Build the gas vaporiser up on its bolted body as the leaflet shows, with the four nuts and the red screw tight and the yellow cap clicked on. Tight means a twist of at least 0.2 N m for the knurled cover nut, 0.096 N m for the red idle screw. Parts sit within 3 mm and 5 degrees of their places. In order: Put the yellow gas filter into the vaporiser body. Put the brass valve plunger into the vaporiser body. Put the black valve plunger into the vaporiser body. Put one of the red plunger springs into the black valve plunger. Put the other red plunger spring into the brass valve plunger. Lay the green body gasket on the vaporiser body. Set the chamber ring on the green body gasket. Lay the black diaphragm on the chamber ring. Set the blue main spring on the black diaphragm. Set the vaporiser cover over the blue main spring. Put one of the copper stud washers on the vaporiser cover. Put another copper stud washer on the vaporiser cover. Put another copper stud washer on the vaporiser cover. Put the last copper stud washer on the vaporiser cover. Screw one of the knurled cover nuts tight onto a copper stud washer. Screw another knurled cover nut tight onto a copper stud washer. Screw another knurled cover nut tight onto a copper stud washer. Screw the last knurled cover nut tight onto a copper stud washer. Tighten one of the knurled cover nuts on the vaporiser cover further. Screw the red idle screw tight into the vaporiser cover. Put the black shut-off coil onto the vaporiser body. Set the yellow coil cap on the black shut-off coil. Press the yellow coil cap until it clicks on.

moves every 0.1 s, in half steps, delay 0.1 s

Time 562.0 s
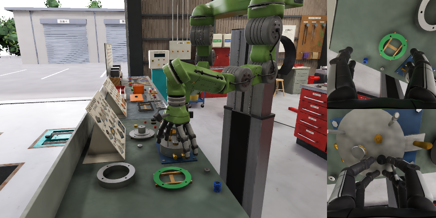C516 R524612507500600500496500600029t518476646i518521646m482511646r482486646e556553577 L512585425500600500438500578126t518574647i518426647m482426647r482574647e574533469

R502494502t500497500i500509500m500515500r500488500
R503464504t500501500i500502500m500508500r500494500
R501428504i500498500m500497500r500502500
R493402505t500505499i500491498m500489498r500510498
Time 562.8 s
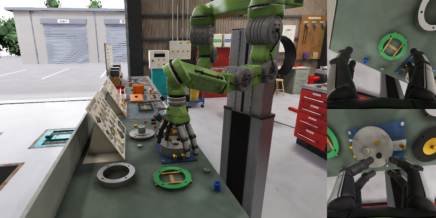C516 R517592511501600499496501600032t518476646i518524646m482522646r482478646e556545576 L512585425500600500438499578126t518574647i518426647m482426647r482574647e574533469

R391518536t500499501m500503501r500497501
R388520530
R390520530
R396520541
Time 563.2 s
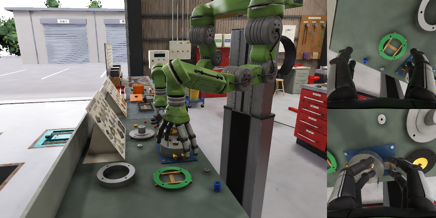C516 R495596518502600500496500600031t518476647i518524647m482523647r482477646e551545571 L512585425500600500438500578126t518574647i518426647m482426647r482574647e574533469

R403520554
R417522574
R430524589
R443526593
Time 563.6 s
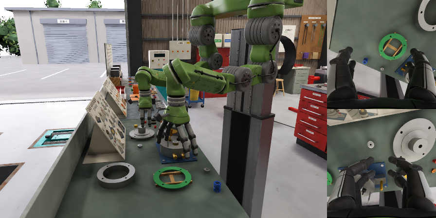C516 R476601530502600500496500600032t518476647i518524647m482523647r482476646e542545568 L512585425500600500438499578126t518574647i518426647m482426647r482574647e574533469

R452524585
R470514555
hold
hold
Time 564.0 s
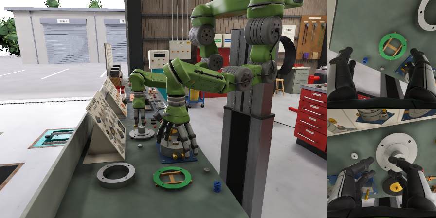C516 R468605544501600499496501600032t518476647i518524647m482523647r482476646e539547571 L512585425500600500438500578126t518574647i518426647m482426647r482574647e574533469

R502500500
B499501500
B492506500
R502498502 B480516500
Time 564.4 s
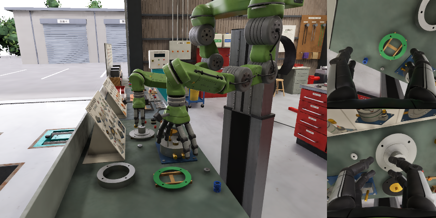C516 R468605543501600500496500600032t518476647i518524647m482523647r482476646e540547571 L512585425500600500438500578126t518574647i518426647m482426647r482574647e575533469

B469525500
B463530500
B464529500
B471523500
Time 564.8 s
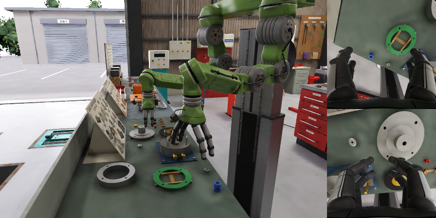C516 R484605541501600500496500600032t518476647i518524647m482523647r482476646e554547569 L528584423500600500438500578126t518574647i518426647m482426647r482574647e589533467

B485512500
hold
hold
hold
